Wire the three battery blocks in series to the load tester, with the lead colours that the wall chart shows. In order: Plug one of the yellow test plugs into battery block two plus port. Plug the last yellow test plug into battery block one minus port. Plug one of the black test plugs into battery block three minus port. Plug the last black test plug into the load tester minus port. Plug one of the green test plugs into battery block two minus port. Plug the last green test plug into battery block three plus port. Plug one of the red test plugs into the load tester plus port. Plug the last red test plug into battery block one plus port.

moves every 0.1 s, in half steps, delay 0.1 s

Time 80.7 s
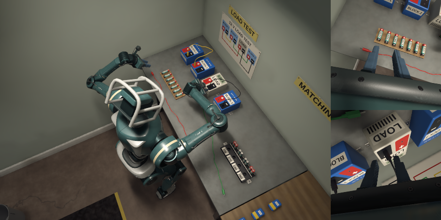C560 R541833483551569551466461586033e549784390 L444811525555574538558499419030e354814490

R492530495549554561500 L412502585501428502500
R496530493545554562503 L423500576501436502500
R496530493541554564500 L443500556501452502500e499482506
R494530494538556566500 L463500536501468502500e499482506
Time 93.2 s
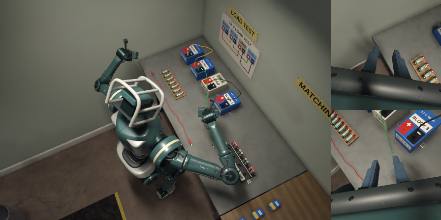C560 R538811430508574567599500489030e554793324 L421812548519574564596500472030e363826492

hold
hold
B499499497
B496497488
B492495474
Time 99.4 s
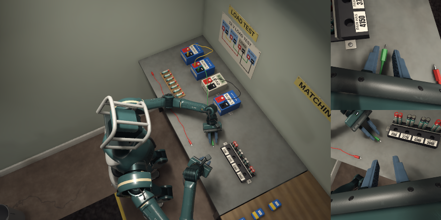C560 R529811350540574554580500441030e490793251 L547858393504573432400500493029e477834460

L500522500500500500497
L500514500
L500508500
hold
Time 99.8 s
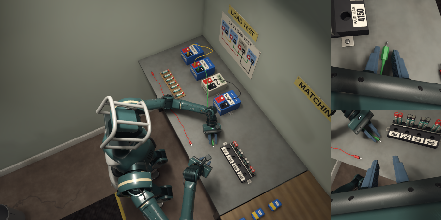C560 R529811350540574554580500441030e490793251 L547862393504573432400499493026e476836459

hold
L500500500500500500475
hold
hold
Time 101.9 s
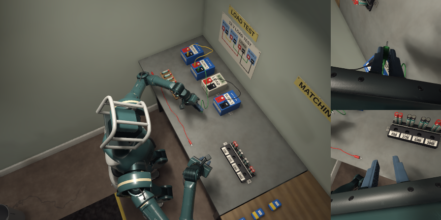C560 R529811350540574554580500441030e490793251 L531830440565571472446569548013e438817496

L585486576577510483500
L598490567578510492500
L600496559575508502500
L592504550568506506500
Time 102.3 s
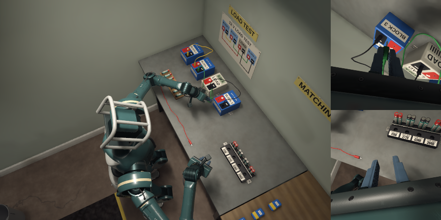C560 R529811350540574554580500441030e490793251 L549827456571570506457536583013e449816493

L568516535554506510500
L544528519538504511500
L522532507522502507500
L507526500509502503500
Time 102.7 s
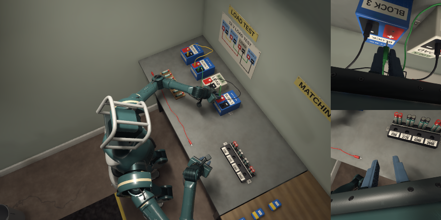C560 R529811350540574554580500441030e490793251 L562831463567569528459502591013e464815486

L499514498504500502500
hold
hold
hold
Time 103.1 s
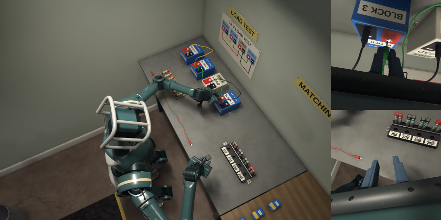C560 R529811350540574554580500441030e490793251 L562834463566569530460499591013e465816485

L498506504
L494512509
L494516509
L497514507
L499514503
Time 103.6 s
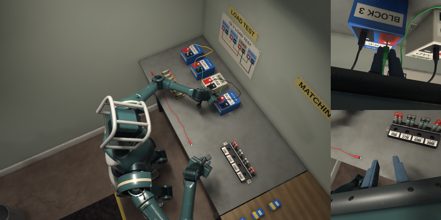C560 R529811350540574554580500441030e490793251 L561836464566569530460499591013e463817486

L498512501
hold
hold
L500502500
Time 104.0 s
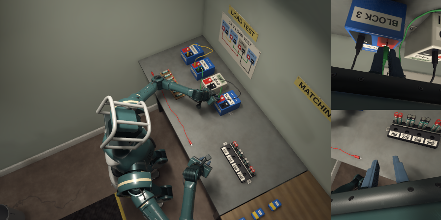C560 R529811350540574554580500441030e490793251 L561838465566568530459499591013e462817486

hold
L500502500
L499508498
L499516498
L499524498
L499530498
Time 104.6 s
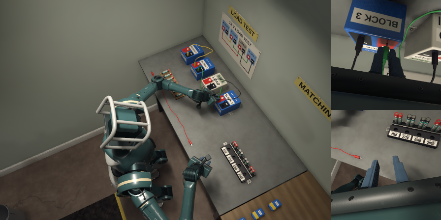C560 R529811350540574554580500441030e490793251 L561839465567568531459499591013e462818486

L499532498
L499536498e495518496
L499530498
hold
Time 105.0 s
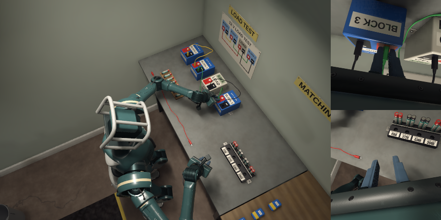C560 R529811350540574554580500441030e490793251 L561841465568566531459499591013e461819486

L499522498
L499514498
L499506498
L499498498
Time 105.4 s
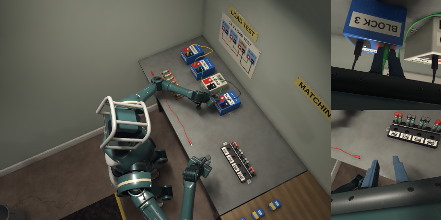C560 R529811350540574554580500441030e490793251 L561841465568567531459499591013e461820486

L499496498
hold
hold
L499496498500500500517
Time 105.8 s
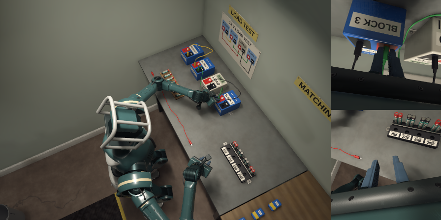C560 R529811350540574554580500441030e490793251 L561841465566569530459499591013e462819486

hold
hold
L501500502
hold
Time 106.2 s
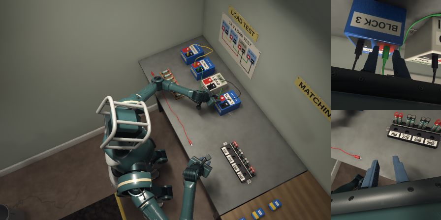C560 R529811350540574554580500441030e490793251 L561840465566569530459499591030e462819486

hold
L496494498
L490486495
L477472491499500498500
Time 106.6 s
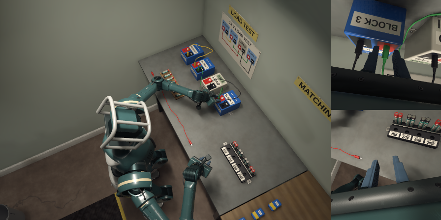C560 R529811350540574554580500441030e490793251 L560839464566569530459499591030e462819486

L465456482493498497500
L449446469482496495503
L435448454467492490500
L424456437448486486507
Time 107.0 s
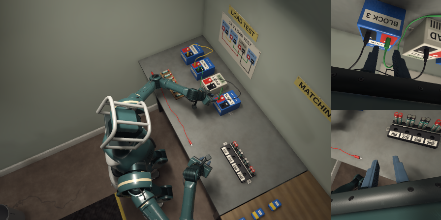C560 R529811350540574554580500441030e490793251 L552830459568569526458508590033e459816489

L416462426430480488500
L412466419419478493504
L409470418416476499500
L411472417416476509503e469516503
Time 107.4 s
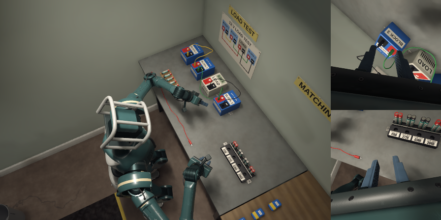C560 R529811350540574554580500441030e490793251 L534822443572570500448553567041e450817493

L413474413418476520500e483520499
L425488410420476528500e500528488
L441508405425474535500
L461530399427474542500
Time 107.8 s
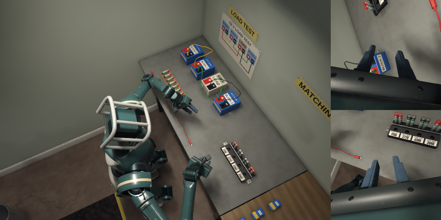C560 R529811350540574554580500441030e490793251 L516818425564571471431570519044e446820493

L477550395433474551500
L488568401440474555503
L492580414450476556500
L494590439460478552500
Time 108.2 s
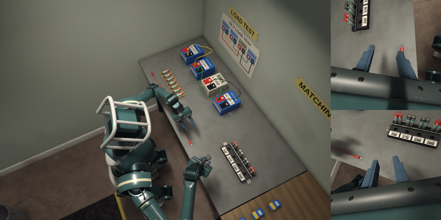C560 R529811350540574554580500441030e490793251 L512830404545573448411538476047e452834482

L496600464472482545500
L497590485481486534500
L498566494488492522500
L500538500494496513500
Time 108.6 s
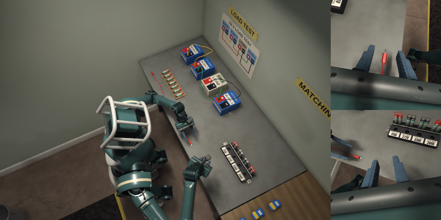C560 R529811350540574554580500441030e490793251 L511849397530573438408504460047e447844476

L500516500
hold
hold
hold
L500508500500500500496
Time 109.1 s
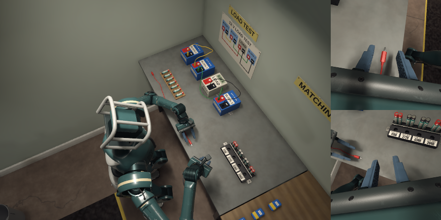C560 R529811350540574554580500441030e490793251 L511852397527573437409500460047e445846475

L500518500500500500489
L497530499e481512493
L497538499500500500493
L499536498
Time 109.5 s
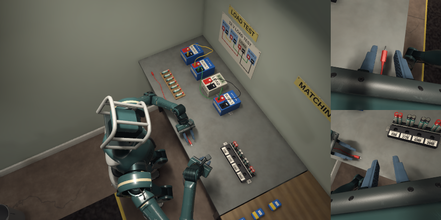C560 R529811350540574554580500441030e490793251 L511856397527573438408500460036e443847474

L499530498502500499497
L499520498
L500512500500500500500
hold
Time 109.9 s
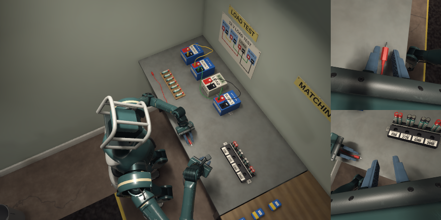C560 R529811350540574554580500441030e490793251 L511862396527573438408500460026e440849474

hold
L500500500
L500500500500500500474
hold
hold
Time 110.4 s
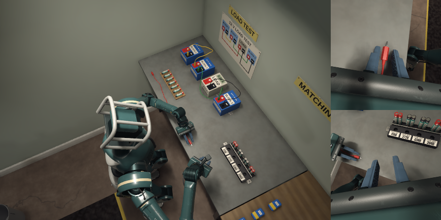C560 R529811350540574554580500441030e490793251 L511863396527573438408500460020e440849474

hold
hold
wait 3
L500488500
L500474500
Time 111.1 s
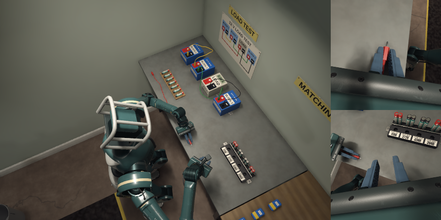C560 R529811350540574554580500441030e490793251 L511863397527573438408500460013e440849474

L500452500501500497500
L500434500502502496500
L500418500502502496500
L500412500501502497500
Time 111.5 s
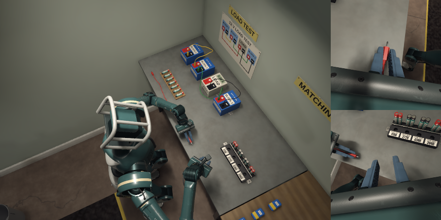C560 R529811350540574554580500441030e490793251 L511854397528573438408502460013e444846474

L500410500501502497500
L501408502501502494500
L504412507503502493500e553468497
L506420517505504490500e544466502
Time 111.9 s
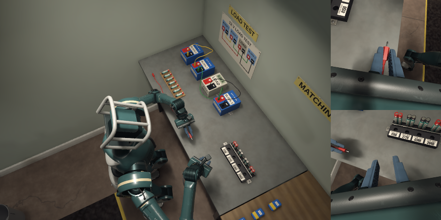C560 R529811350540574554580500441030e490793251 L511834397530573439408505461013e455840475

L515434545512508478500e517462522
L523450576519514466500e487462539
L530464602529518457500e460464552
L535472620538520452500e443466556
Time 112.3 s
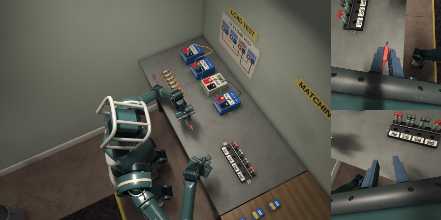C560 R529811350540574554580500441030e490793251 L514820406538573443408523468013e459832479

L539476630543520453500e438464552
L539476630547520455500e440466544
L538474628554520458500e450462537
L538474628559520462500e456462531
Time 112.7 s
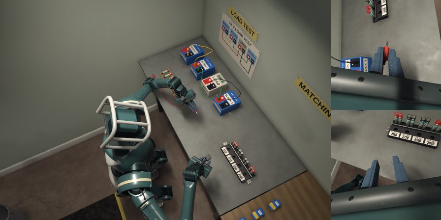C560 R529811350540574554580500441030e490793251 L521814432555572457419558494013e447825490

L537476626560522468500e464462526
L537484626564522473500e468464521
L537500626570520479500e473466517
L538512628574520485500e474472515
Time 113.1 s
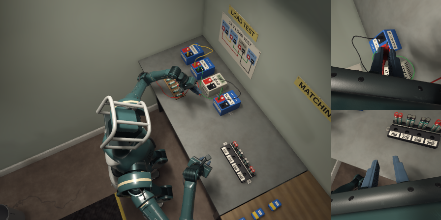C560 R529811350540574554580500441030e490793251 L529809459567571479438570535013e439817496

L541526629577522493500e485478510
L541534626578522499500e490484507
L537542616574520504500e501494502
L534546600566518510500
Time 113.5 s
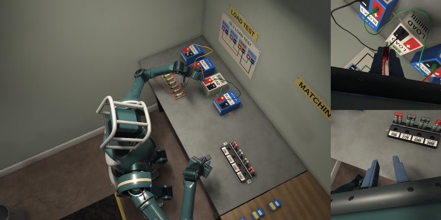C560 R529811350540574554580500441030e490793251 L538813487571570507451543576013e435812498

L526554569550514511500
L517558541534510509500
L508562516522506507500
L503558501513504506500
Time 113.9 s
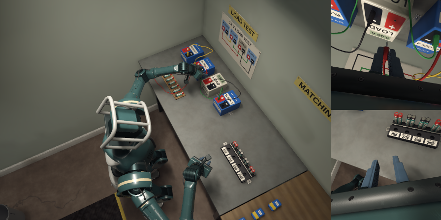C560 R529811350540574554580500441030e490793251 L543824503568569526458508590013e436813498

L501542494507502503500
L501526497
L501512497502500499500
hold
